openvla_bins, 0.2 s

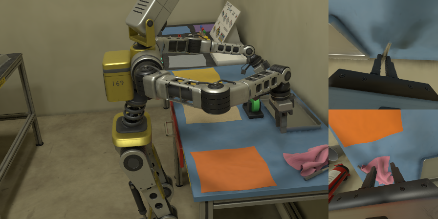R 429 63 1385, 16 88 44, -8 -44 90, 40. L 562 -143 1976, 63 76 16, 32 -44 84, 13. Base. Camera 1713, -6 -90 -44

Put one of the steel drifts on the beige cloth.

128 128 128 128 128 128 93 103 114 131 129 140 134 0 128 128 128
